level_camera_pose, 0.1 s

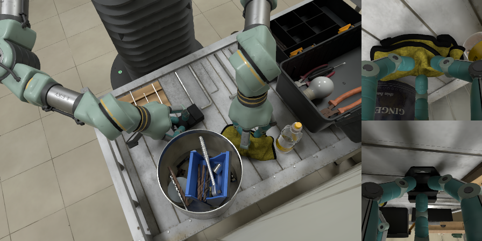R -76 621 293, 49 82 30, -12 -28 95, 19, tips 0 -18 146, 15 9 146, -15 9 146. L 103 605 236, 6 98 -20, 98 -2 19, 22, tips 0 22 142, 17 -9 142, -15 -9 141. Base. Camera 643, -11 90 43, 99 12 0
R481655323549582530488472595019t500500500i500500500m500500500 L526651309506598480598498519022t500500500i500500500m500500500 B500500500

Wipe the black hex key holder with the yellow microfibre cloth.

R480654323548582531488472595028t500493503i506500502 L525642311505598480598499519011t500502502i501499501m498499501
